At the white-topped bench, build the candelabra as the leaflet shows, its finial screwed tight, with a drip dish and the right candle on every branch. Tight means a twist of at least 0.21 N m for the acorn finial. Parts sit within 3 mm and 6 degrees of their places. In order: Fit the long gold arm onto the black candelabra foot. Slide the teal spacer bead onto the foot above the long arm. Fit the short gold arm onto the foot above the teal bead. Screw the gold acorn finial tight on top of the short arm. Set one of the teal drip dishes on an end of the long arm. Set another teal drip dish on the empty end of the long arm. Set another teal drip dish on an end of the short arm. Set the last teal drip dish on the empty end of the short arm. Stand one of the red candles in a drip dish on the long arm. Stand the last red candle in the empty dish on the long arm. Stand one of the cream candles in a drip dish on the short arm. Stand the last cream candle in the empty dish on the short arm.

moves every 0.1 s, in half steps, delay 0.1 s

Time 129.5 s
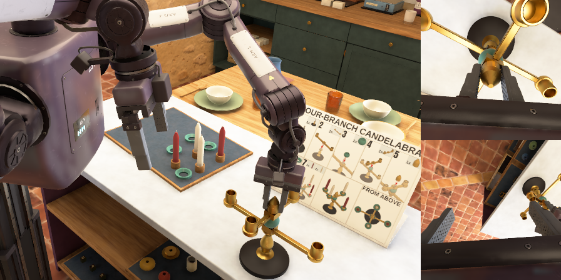C532 R483596398519598497513500599110e430524333 L550672451500600500407500537029e509568504

L497498503500526500500
L497498503500516500500
L499498501500512500500
L499498501500510500500
L499498501500512500500
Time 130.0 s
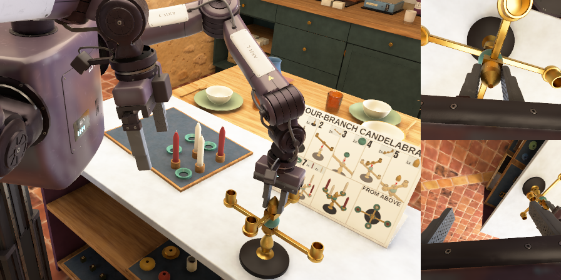C532 R483596398519598497513500599110e430524333 L550672451500600500415500553029e509566503

L499498501500518500500
L497498500500524500500
L497498500500528500500
L497498500500530500500
L497498500500528500500
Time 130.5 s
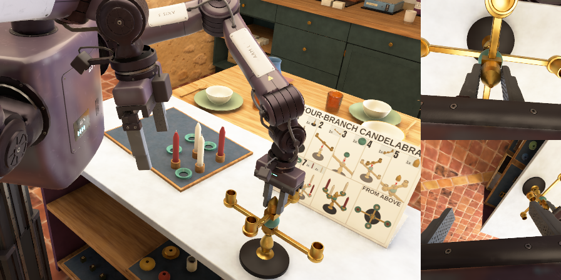C532 R483596398519598497513500599110e430524333 L550672452500600500427500569029e509565502

L497500500500526500500
L499500501500518500500
hold
hold
L499498501500500500515
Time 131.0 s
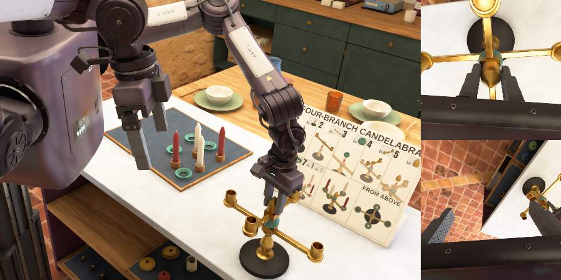C532 R483596398519598497513500599110e430524333 L550672452500600500439500579029e509564502

hold
hold
hold
hold
hold
hold
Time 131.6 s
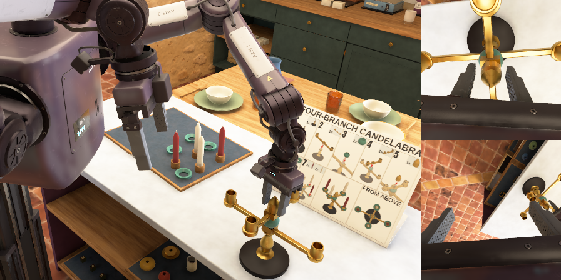C532 R483596398519598497513500599110e430524333 L550672452500600500439500579044e509564502

hold
L497500500500476500500
L497500500500432500500
L497500503500402500500
L497498503500394500500
L499498501501394499500
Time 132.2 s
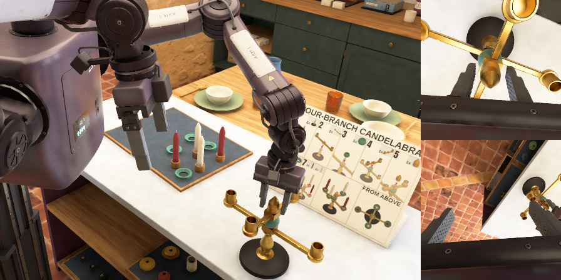C532 R483596398519598497513500599110e430524333 L550672452499600500403500525044e509569505

L499498501501420499500
L496500501500462500500
L497498500
hold
hold
hold
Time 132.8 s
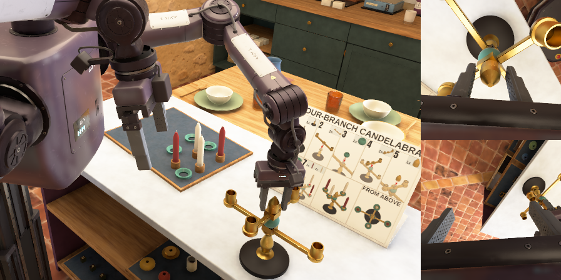C532 R483596398519598497513500599110e430524333 L550672452500600500401500488044e510572506

L499500501500500500460
L499500501500500500460
L497498500500502500460
L497498500
L497498500500500500466
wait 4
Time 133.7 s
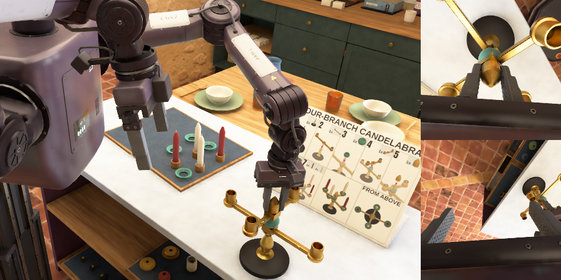C532 R483596398519598497513500599110e430524333 L550672452500600500401500489028e510572506

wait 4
L496500501499512499500
L497500500499534499500
L497498500500550500500
L497498500501544501500
L497498500500522500500
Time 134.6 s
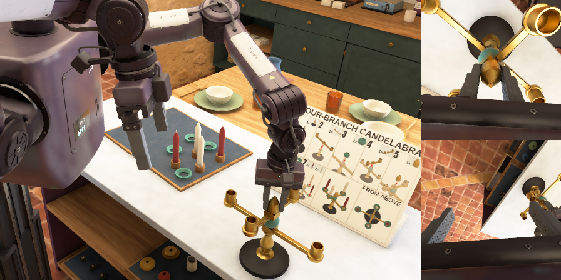C532 R483596398519598497513500599110e430524333 L550672452500600500402500517029e509570505

hold
hold
L497498500500500500515
hold
hold
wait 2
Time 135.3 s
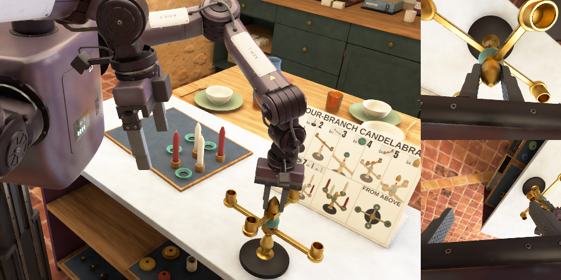C532 R483596398519598497513500599110e430524333 L550672452500600500402500519029e509570505

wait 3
L499500501500500500460
L499500501500500500460
L499498501500500500460
hold
hold
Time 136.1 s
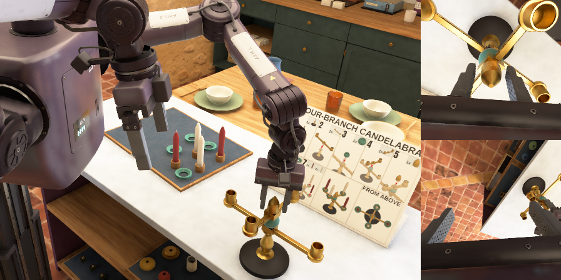C532 R483596398519598497513500599110e430524333 L550672452500600500402500519044e509570505

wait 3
L496500501500500500467
hold
hold
L497502500
L497504500
L497506500
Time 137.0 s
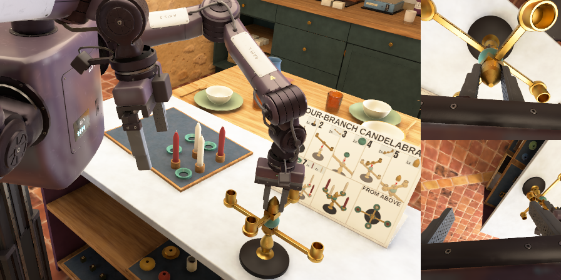C532 R483596398519598497513500599110e430524333 L550672452500600500402500519029e509570505

L499508501
L499510501
L499512501
L499514501
hold
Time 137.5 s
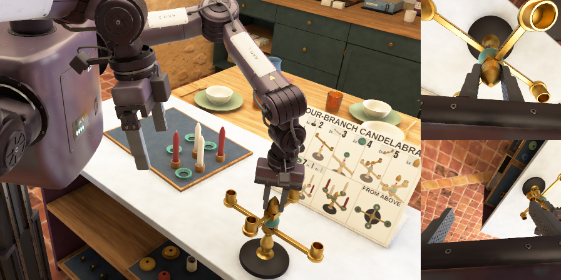C532 R483596398519598497513500599110e430524333 L550672452500600500402500519029e509570505

hold
hold
L499506501
L499500501500500500512
L497498500
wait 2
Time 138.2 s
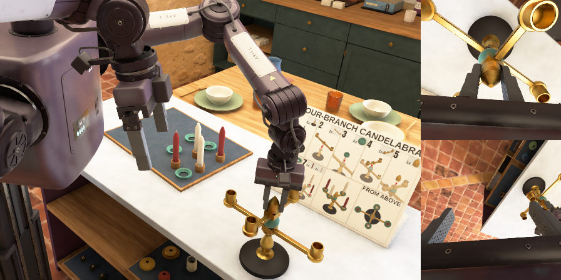C532 R484596398519598497513500599110e430524333 L550672452500600500402500519040e509570505

L496496501
L497488503
L497476503
L497460503
L493448507
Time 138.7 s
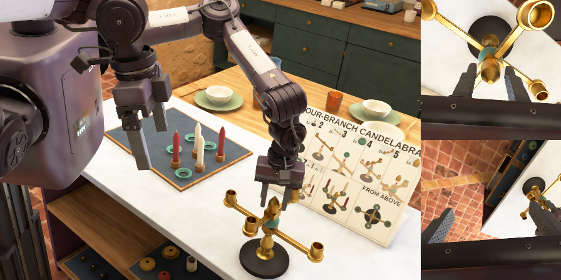C532 R483596398519598497513500599110e430524333 L550670452500600500402500520041e509569506

L479452524500496500500
L465464542497492500500
L453478561496486501500
L443492577496480501500
L438506583494476500500
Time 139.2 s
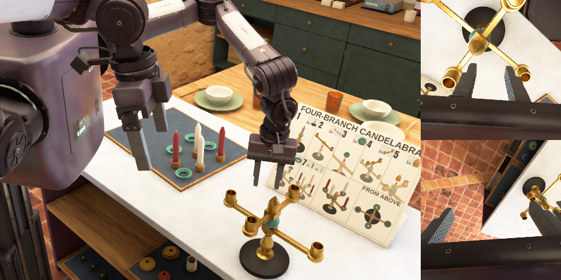C532 R483596397519598498513500599110e430524332 L542659463500600498401500511041e501564524

L438516583493474501500
L441520581493474501500
L440522579494474500500
L440522579494472500500
L440520579494472500535
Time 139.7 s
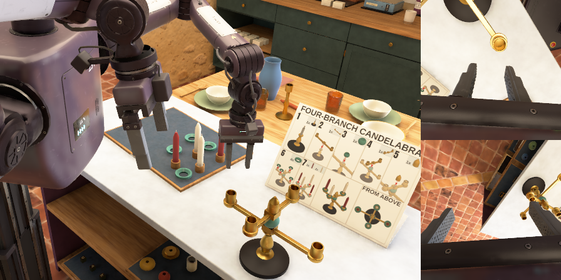C532 R483596398519598497513500599110e430524333 L527663484501600492401500488041e485570546

L439518582494474500500
L440516579493474498500
L440516579493472498500
L441514581494472497500
L442510579494474497500e372540511
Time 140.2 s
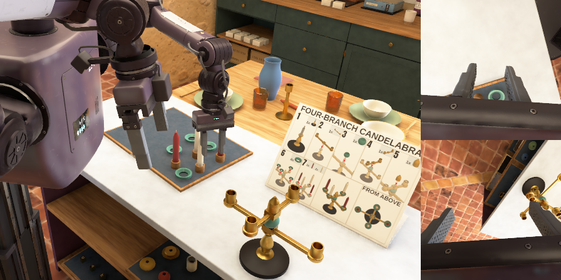C532 R483596398519598497513500599110e430524333 L509669509506599485408500460055e445587564

L441510581496474498500e375514500
L442508585496472498500e384496489
L444504584494472497500e390482481
L444502584496472496500e399484472
L445504585496472496500e411496467
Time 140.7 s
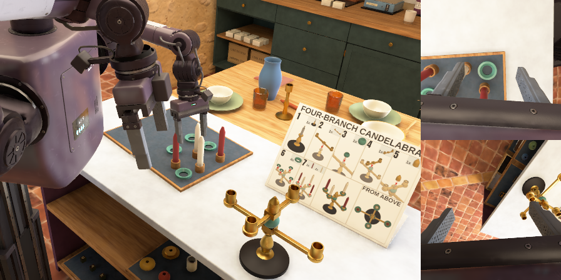C532 R483596398519598497513500599110e430524333 L495671531513598482420499440076e418587562

L448512585496474496500e422502465
L449522584496474496500e439502469
L458534582497472494500e455502474
L465546580497472494500e474512483
L474562572497472494500e490518492
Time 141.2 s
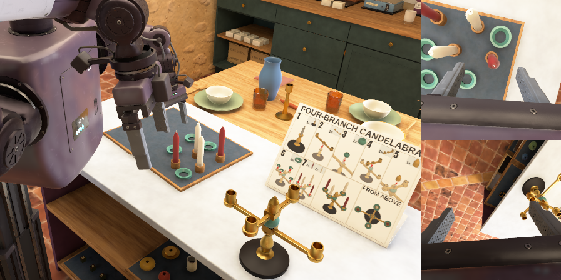C532 R483596398519598497513500599110e430524333 L482677555522596483439500421076e397587553

L486574564497474494500e501522499
L496578552497476494500e511530503
L504576540497478494500e520536507
L506564527500484497500e518530505
L506548516501492499500e520524507
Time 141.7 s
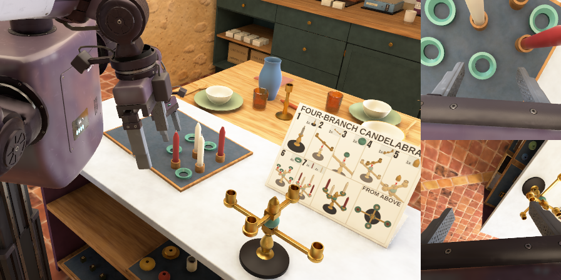C532 R483596398519598497513500599110e430524333 L479697572531594486460499408076e399595553

L504530507501496499500
L501518504
hold
hold
L499498499
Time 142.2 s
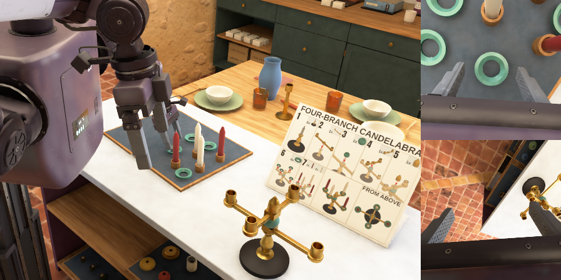C532 R483596398519598497513500599110e430524333 L480705575532594488464500407076e403598555

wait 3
L499498496
hold
L497498497
hold
hold
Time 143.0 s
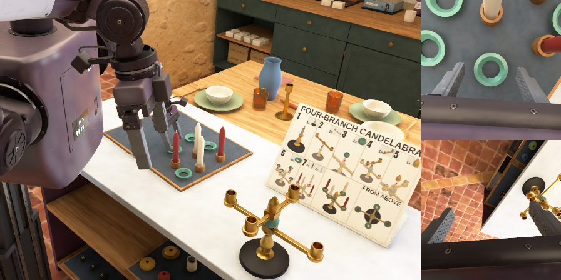C532 R483596398519598497513500599110e430524333 L480706574532594488464500407076e403598555

L497512497
L497526497
L499526499
L499520499
L499514499
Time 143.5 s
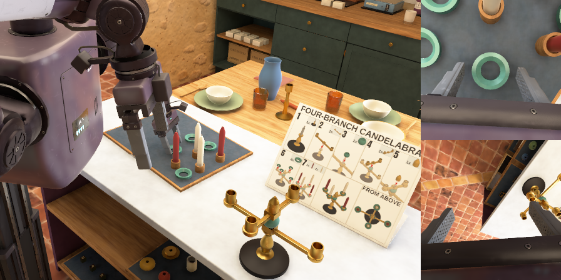C532 R483596398519598497513500599110e430524333 L480711574532594488464500407076e405600555

L499508499
L499502499
hold
hold
L499500499500500500460
L499500499500500500460
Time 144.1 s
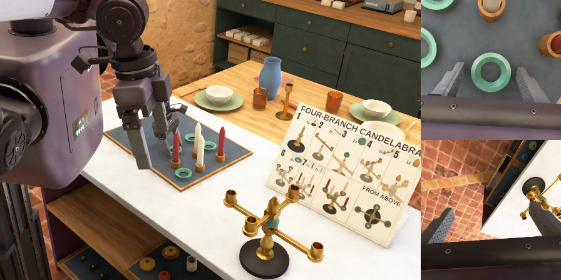C532 R483596398519598497513500599110e430524333 L480713574532594488464500407076e406601556

L497498497500500500460
hold
hold
L497498500500500500460
L497498500500500500490
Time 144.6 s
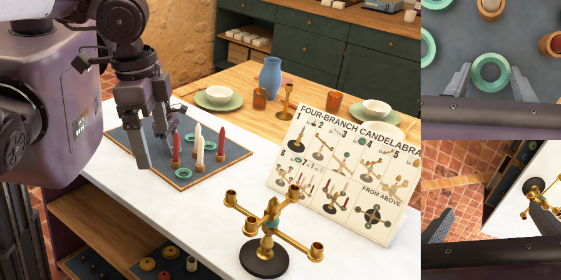C532 R483596398519598497513500599110e430524333 L480713574532594488464500407056e406601556

L499498499500500500490
L499492499500500500490e497504497
L499480499
L499462499
L499438499
